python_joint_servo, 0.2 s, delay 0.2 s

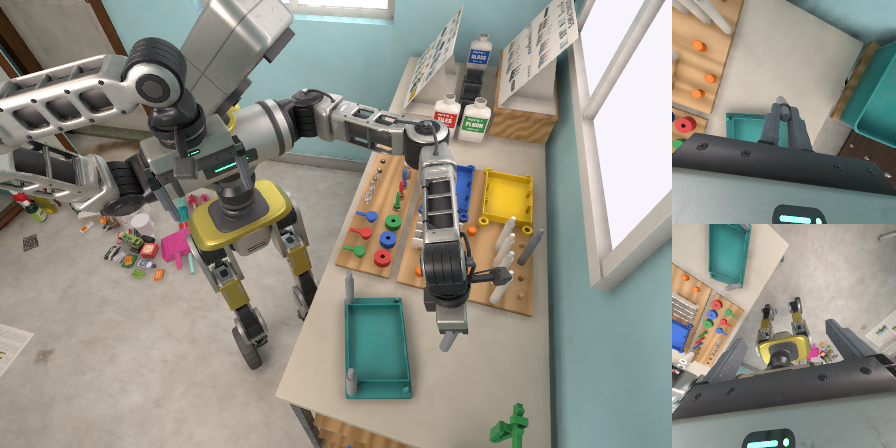R joints 156 26 -106 99 -30 98 -112, 281 -75 499, 0 0 -100, 0 -100 0, 110. L joints 97 28 -94 68 79 -92 89, 593 226 242, 18 22 -96, 77 -64 0, 12. Torso joints 467. Base. Camera 737 -102 929, -54 30 -78, 52 85 -4
right.servo_j([2.725, 0.446, -1.858, 1.721, -0.529, 1.709, -1.950])
right.gripper.move(0.110)
left.servo_j([1.687, 0.497, -1.633, 1.184, 1.376, -1.602, 1.553])
left.gripper.move(0.012)
torso.move(0.467)
base.move(0.000, 0.000, 0.000)

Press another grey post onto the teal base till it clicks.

right.servo_j([2.725, 0.445, -1.858, 1.719, -0.528, 1.709, -1.950])
left.servo_j([1.627, 0.245, -1.662, 1.000, 1.367, -1.552, 1.635])
left.gripper.move(0.000)
